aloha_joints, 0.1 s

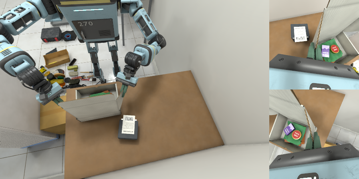R joints 115 37 -101 80 93 -55 7, 650 -182 221, 41 29 -87, 60 -80 1, 2. L joints 72 33 -46 100 48 -69 17, 625 139 215, 64 -38 -67, -52 -86 -1, 2. Torso joints 474. Base. Camera 918 138 901, -42 10 -90, 15 99 4
[1.253, 0.582, -0.808, 1.748, 0.832, -1.197, 0.305, 0.02, 2.006, 0.643, -1.757, 1.401, 1.619, -0.965, 0.126, 0.02, 0.474, 0.000, 0.000, 0.000]

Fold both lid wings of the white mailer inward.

[1.235, 0.493, -0.852, 1.831, 0.531, -1.356, 0.648, 0.00, 2.054, 0.619, -1.826, 1.535, 1.396, -0.972, 0.615, 0.00, 0.474, 0.000, 0.000, 0.000]
